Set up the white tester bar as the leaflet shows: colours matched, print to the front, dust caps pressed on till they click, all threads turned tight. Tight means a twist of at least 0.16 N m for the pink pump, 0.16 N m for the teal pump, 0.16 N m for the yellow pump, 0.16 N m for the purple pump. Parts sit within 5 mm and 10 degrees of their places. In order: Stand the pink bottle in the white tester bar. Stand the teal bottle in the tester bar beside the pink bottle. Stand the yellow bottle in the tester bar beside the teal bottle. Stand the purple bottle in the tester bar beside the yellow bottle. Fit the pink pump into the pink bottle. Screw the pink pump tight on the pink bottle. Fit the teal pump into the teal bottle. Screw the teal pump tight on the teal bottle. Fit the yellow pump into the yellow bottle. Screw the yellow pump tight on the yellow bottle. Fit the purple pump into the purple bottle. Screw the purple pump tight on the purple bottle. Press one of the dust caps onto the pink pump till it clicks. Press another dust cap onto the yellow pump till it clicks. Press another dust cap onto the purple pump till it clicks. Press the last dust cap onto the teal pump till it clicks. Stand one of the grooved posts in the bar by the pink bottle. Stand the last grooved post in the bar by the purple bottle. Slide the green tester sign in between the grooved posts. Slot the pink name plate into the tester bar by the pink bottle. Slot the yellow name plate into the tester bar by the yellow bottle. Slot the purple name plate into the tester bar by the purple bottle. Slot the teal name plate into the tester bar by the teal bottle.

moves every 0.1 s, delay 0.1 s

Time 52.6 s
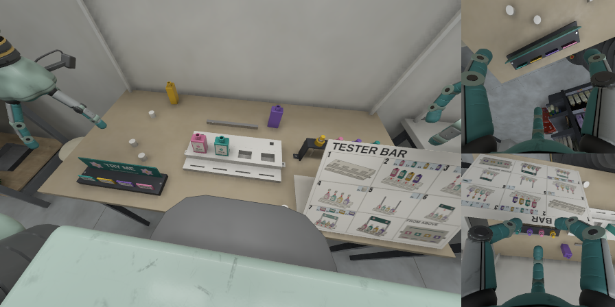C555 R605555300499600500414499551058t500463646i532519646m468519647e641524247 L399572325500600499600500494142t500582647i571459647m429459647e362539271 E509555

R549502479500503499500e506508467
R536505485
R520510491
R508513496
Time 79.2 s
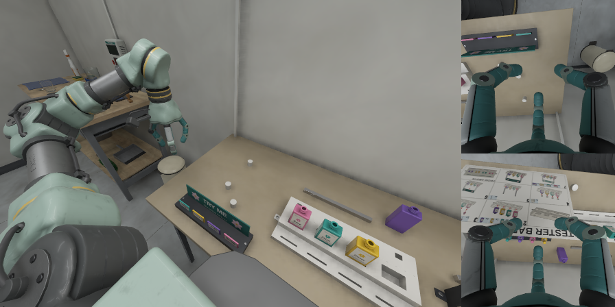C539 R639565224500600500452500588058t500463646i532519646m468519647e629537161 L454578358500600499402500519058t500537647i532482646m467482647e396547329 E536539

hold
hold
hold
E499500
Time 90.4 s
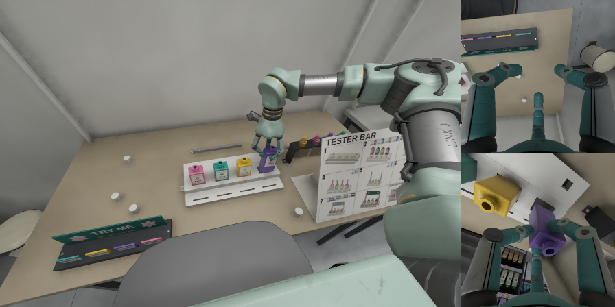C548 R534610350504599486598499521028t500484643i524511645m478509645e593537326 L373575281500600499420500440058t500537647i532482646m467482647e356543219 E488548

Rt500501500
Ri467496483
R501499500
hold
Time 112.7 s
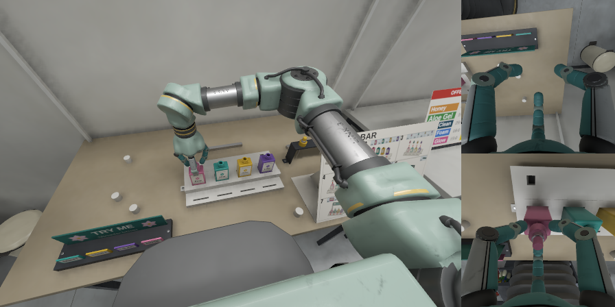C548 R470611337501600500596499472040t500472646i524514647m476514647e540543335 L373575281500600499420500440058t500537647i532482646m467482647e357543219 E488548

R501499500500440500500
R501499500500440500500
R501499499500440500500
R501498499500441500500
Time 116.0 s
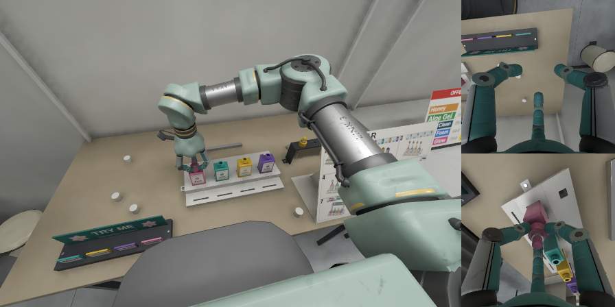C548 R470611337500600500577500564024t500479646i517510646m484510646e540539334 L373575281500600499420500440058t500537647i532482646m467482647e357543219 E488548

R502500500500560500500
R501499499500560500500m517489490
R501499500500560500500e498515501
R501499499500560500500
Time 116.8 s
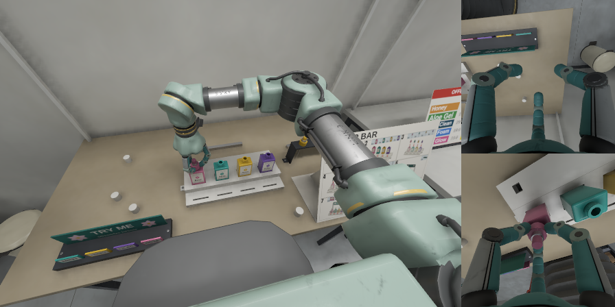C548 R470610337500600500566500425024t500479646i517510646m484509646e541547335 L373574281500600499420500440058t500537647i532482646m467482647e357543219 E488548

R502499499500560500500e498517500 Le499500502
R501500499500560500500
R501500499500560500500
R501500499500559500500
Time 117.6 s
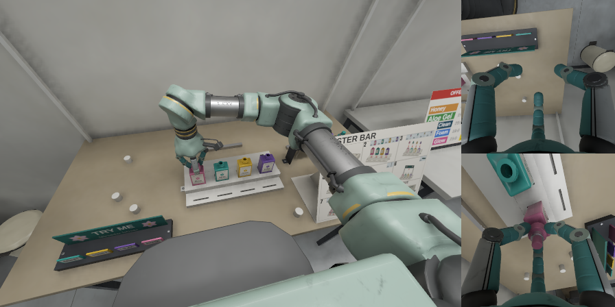C548 R470612337500600500427500431024t500479646i517510646m484509646e541559335 L373575281500600499420500440058t500537647i532482646m467482647e357544219 E488548

R502499500500547500500e496515498
R502499499500530500500 Le501497502
hold
hold
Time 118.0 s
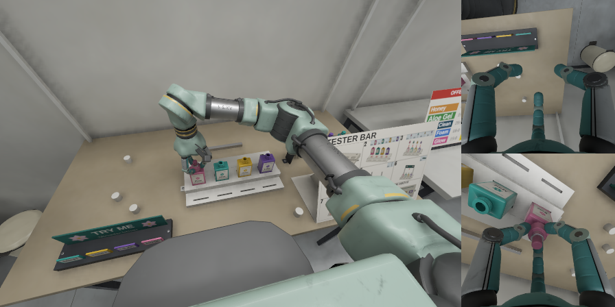C548 R470611337500600500401500485024t500479646i517510646m484509646e540564335 L373575281500600499420500440058t500537647i532482646m467482647e357544219 E488548

Rt500514494i484488491m513491493
Rt500512495i487490493m510492495
Rt500509496i490492495m508494496
Rt500503499i496497499m503498499
Rt500499500i500501500m500501500
Rt500498500i502501500m499501500
Rt500497500i503501500m498501500
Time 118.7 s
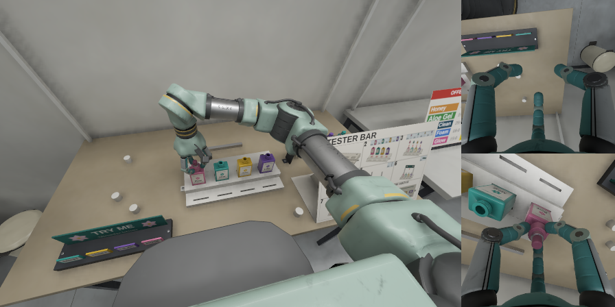C548 R470611337500600500401500487027t500477647i519511647m482510646e540564335 L373575281500600499420500440058t500537647i532482646m467482647e357543219 E488548

R501500499t500496500i503502500m497502500
Ri505503500m495503500
Rm495503500
Rt500499500i502502500
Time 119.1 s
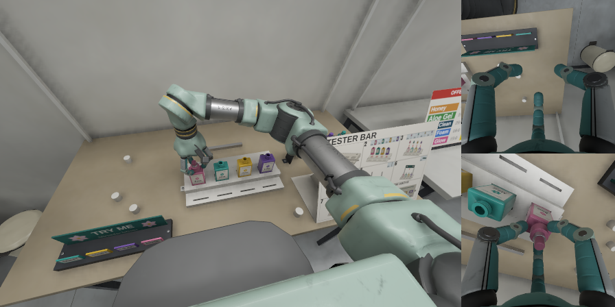C548 R470612337500600500401500487036t500473647i523513647m479513646e540564334 L373575281500600499420500440058t500537647i532482646m467482647e357543219 E488548

hold
R501498499500498500500
R501498499500484500500
R501498499500467500500
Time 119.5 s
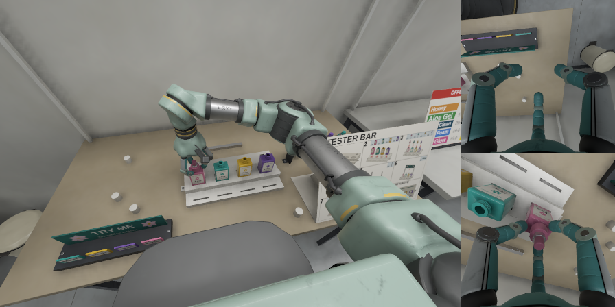C548 R470612337500600500401500485040t500472647i524514647m476514646e540564334 L373575281500600499420500440058t500537647i532482646m467482647e357543219 E488548

R502498500500452500500
R502498500500443500500
R502498499500439500500
R501498499500438500500
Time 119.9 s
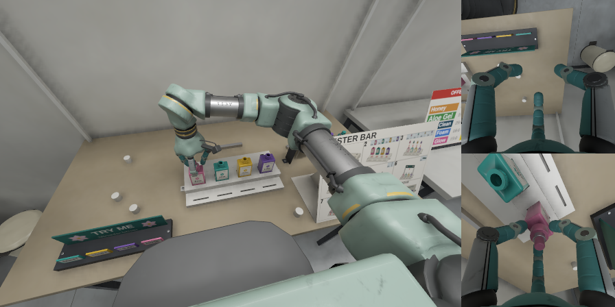C548 R470611337500600500428500430040t500472647i524514647m476514646e541559335 L373575281500600499420500440058t500537647i532482646m467482647e357543219 E488548

R501498499500438500500e498488500
R501499499500439500500
R501499499500438501500
R501499499500438501500
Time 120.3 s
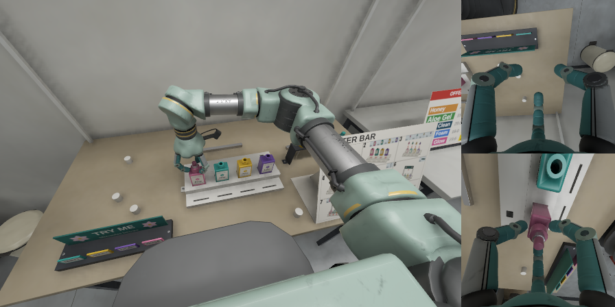C548 R470612337501600500489500401040t500472647i524514647m476514646e541555335 L373576281500600499420500440058t500537647i532482646m467482647e357544219 E488548

R501498499500438500500
R501498499500438500500
R501499499500438500500
R502499499500438500500
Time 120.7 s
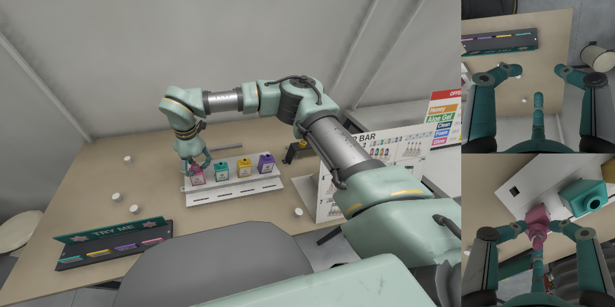C548 R470613337500600500571500430040t500472647i524514647m476514646e541549335 L373576281500600499420500440058t500537647i532482646m467482647e357544219 E488548

R501498499500438500500
R502498499500438500500e498493499
R501498500500439500500
R502499499500439500500
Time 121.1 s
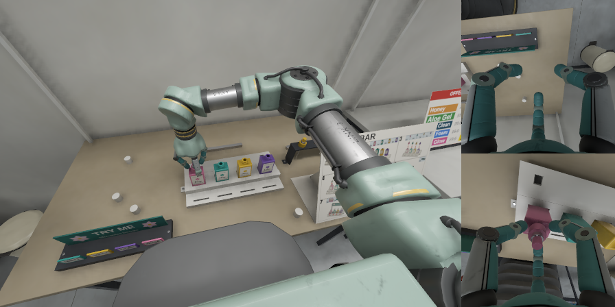C548 R470612337501600500600499502040t500472647i524514647m476514646e540544335 L373576281500600499420500440058t500537647i532482646m467482647e357544219 E488548

R501498499500438500500
R501499499499438500500
R501499499499438500500
R501499499500438501500
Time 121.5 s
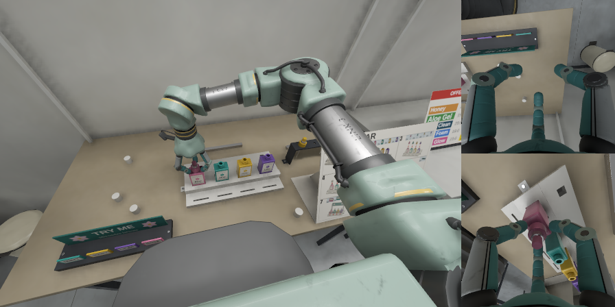C548 R470612337501600500569500572040t500472647i524514647m476514646e539540334 L373576281500600499420500440058t500537647i532482646m467482647e357544219 E488548

R502499499500438501500
R501498499500439500500
R501498500500444500500
R501499499500451500500
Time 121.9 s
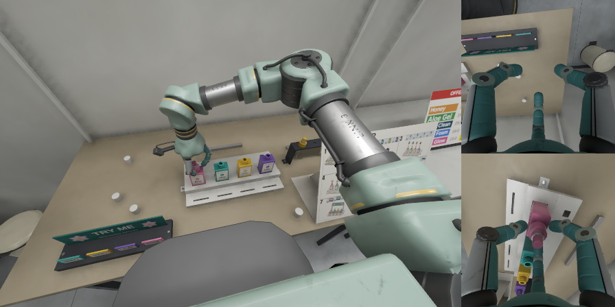C548 R470612337500600500498500600040t500472647i524514647m476514646e539536334 L373576281500600499420500440058t500537647i532482646m467482647e357544219 E488548

R502499499500469500500
R502499499500486500500
R501498499
hold
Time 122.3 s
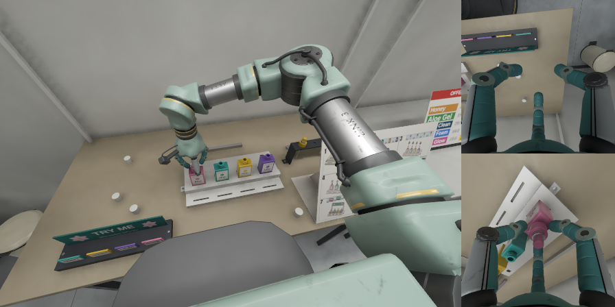C548 R470612337500600500462500593040t500472647i524514647m476514646e539534333 L373576281500600499420500440058t500537647i532482646m467482647e357544219 E488548

R501499499500500500500
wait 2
Rt500504500i496497500m503498500
Rt500505500i495497500m504498500
Rt500505500i495497500m504498500
Rt500505500i495497500m504498500
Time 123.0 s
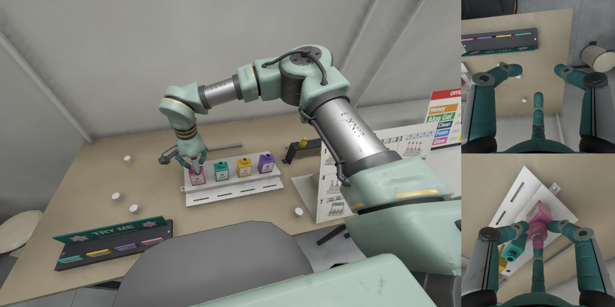C548 R470612337500600500462500593034t500475647i521512647m478513646e538534333 L373576281500600499420500440058t500537647i532482646m467482647e357544219 E488548

Rt500505500i495497500m504498500
Rt500500499i499499499m504498500
Rt500499499m504497500
Rt500505498i494496497m503498498
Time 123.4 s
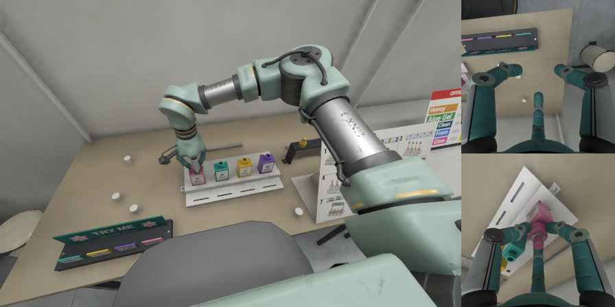C548 R470612337500600500462500593027t500479647i518511648m482511647e538534333 L373576281500600499420500440058t500537647i532482646m467482647e357544219 E488548

Rt500512496i486492494m509495495
Rt500515495i482490492m513493493
R501498499500503500500t500513495i484490492m513492493
R501499499500517500500
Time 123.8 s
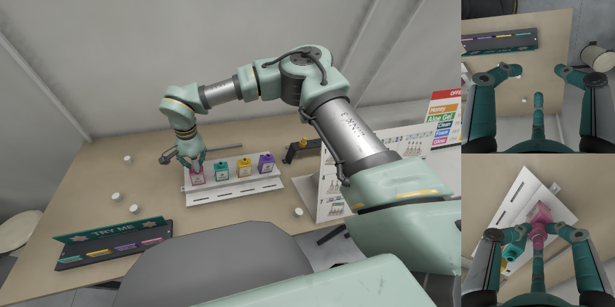C548 R470612337500600500462500593024t500480646i517511647m483510646e538535333 L373576281500600499420500440058t500537647i532482646m467482647e357544219 E488548

R501499499500533500500
R502499499500548500500m513492493e502512502
R502499499501557500500
R502500499501561500500
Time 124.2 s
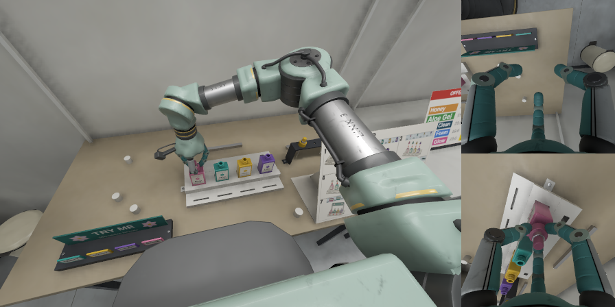C548 R470612337500600500496500600024t500480646i517511647m483510646e539536334 L373576281500600499420500440058t500537647i532482646m467482647e357544219 E488548

R501499499501562500500i483489491m514491492
R501499499500562500500t500514494i481488490m516490491
R501499499500562500500t500516493i479487488m518489490
R502499499500562500500t500517492m519489489
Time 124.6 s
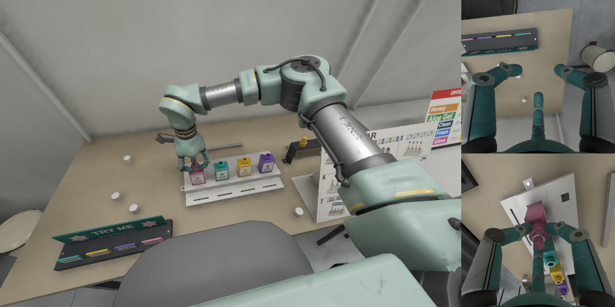C548 R470612337500600500568500573024t500480646i517510647m483510646e540539334 L373575281500600499420500440058t500537647i532482646m467482647e357543219 E488548

R501499499501562500500
R502499499501562500500
R501499499500562500500
R502499499500562500500
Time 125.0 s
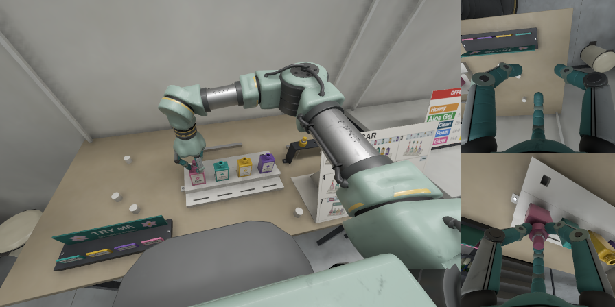C548 R470612337500600500600500503023t500481646i517510647m484510646e540543335 L373575281500600499420500440058t500537647i532482646m467482647e357543219 E488548

R501499500500562500500e500517501
R501499499500562500500
R501499499500562500500
R501499499501562500500
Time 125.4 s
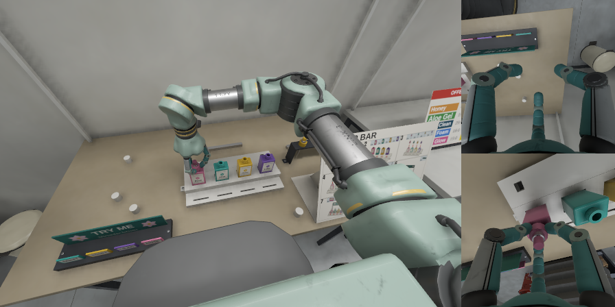C548 R470612337500600499572500430023t500481646i517510647m484510646e541548335 L373575281500600499420500440058t500537647i532482646m467482647e357543219 E488548

R501499499501562500500
R501499499500562500500
R501499499500562500500
R501500499500562500500m518488489
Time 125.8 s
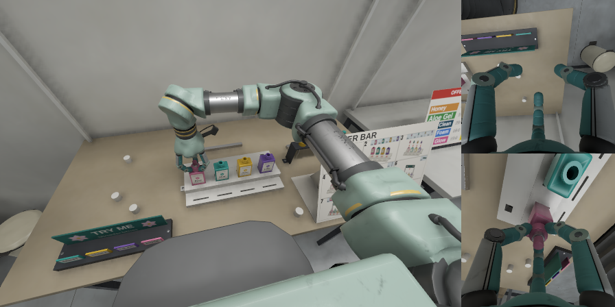C548 R470612337500600500501500400023t500481646i517510647m484510646e541552335 L373575281500600499420500440058t500537647i532482646m467482647e357543219 E488548

R501499499500562500500e497519499
R502499499500562500500
R502499499500561500500
R501499499501556500500
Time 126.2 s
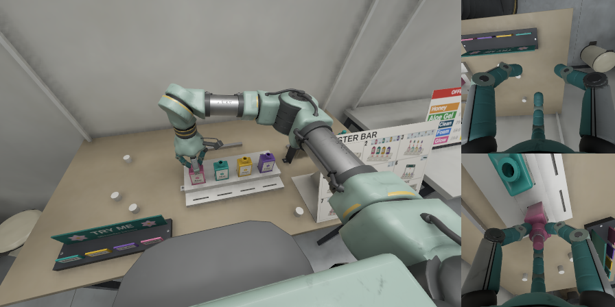C548 R470611337500600500429500430023t500481646i517510647m484510646e541558335 L373574281500600499420500440058t500537647i532482646m467482647e357543219 E488548

R501499499501549500500
R501499499500531500500t500511495i484490492m512491493
R501499499500514500500
Rt500512495
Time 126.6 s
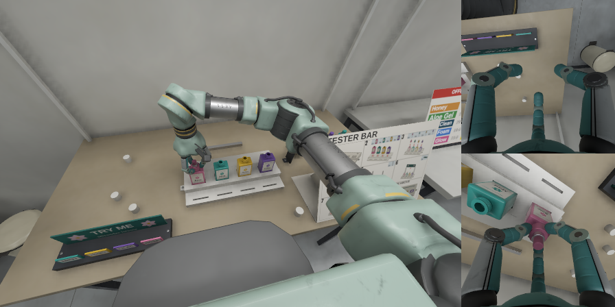C548 R470611337500600500401500484023t500480646i517510647m484510646e540563335 L373574281500600499420500440058t500537647i532482646m467482647e357543219 E488548

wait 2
Rt500506498i492495497m506496497
Rt500500499i499500500m501500500
Rt500499500i501501500m499501500
Rt500498500i502501500m498501500
Rt500497500i503501500m497501500
Rt500494500i506503499m494503500
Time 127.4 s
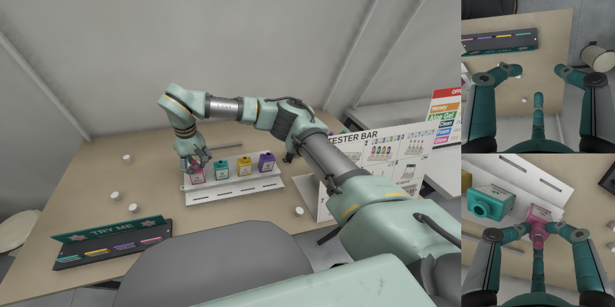C548 R470611337500600500401500487028t500478647i519512647m482511646e540563335 L373574281500600499420500440058t500537647i532482646m467482647e357543219 E488548

Rm495502500
Rm497502500
Ri501500500
hold
